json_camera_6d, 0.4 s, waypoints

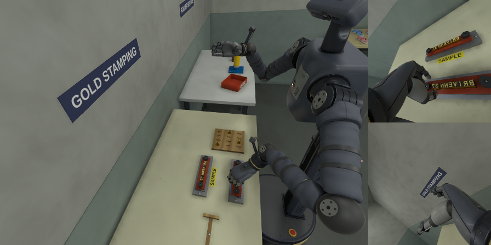R 197 -337 878, -29 50 -82, -94 -29 15, 96, tips 15 -12 123, 21 106 124, 4 106 125, -13 107 122, -28 104 102. L 248 274 895, 8 76 65, 98 -17 7, 22, tips 16 -21 124, 15 -73 125, 7 -43 74, -10 -40 66, -22 -39 60. Base. Camera 1726, -9 -76 -65
{"right": {"position": [0.197, -0.337, 0.878], "rotation": [0.160, -0.816, -0.556, -0.945, -0.290, 0.154], "gripper": 0.096, "thumb": [0.015, -0.012, 0.123], "index": [0.021, 0.106, 0.124], "middle": [0.004, 0.106, 0.125], "ring": [-0.013, 0.107, 0.122], "little": [-0.028, 0.104, 0.102]}, "left": {"position": [0.248, 0.274, 0.895], "rotation": [-0.158, -0.633, 0.758, 0.984, -0.166, 0.067], "gripper": 0.022, "thumb": [0.016, -0.021, 0.124], "index": [0.015, -0.073, 0.125], "middle": [0.007, -0.043, 0.074], "ring": [-0.010, -0.040, 0.066], "little": [-0.022, -0.039, 0.060]}, "base": [0.000, 0.000, 0.000]}

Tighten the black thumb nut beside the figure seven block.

{"right": {"position": [0.197, -0.337, 0.878], "rotation": [0.160, -0.816, -0.556, -0.945, -0.290, 0.154], "gripper": 0.096, "thumb": [0.015, -0.012, 0.123], "index": [0.021, 0.106, 0.124], "middle": [0.004, 0.106, 0.125], "ring": [-0.013, 0.107, 0.122], "little": [-0.028, 0.104, 0.102]}, "left": {"position": [0.242, 0.308, 0.881], "rotation": [-0.320, -0.588, 0.743, 0.943, -0.273, 0.190], "gripper": 0.022, "thumb": [0.016, -0.021, 0.124], "index": [0.015, -0.072, 0.125], "middle": [0.006, -0.044, 0.074], "ring": [-0.010, -0.040, 0.066], "little": [-0.021, -0.039, 0.060]}, "base": [0.000, 0.000, 0.000]}
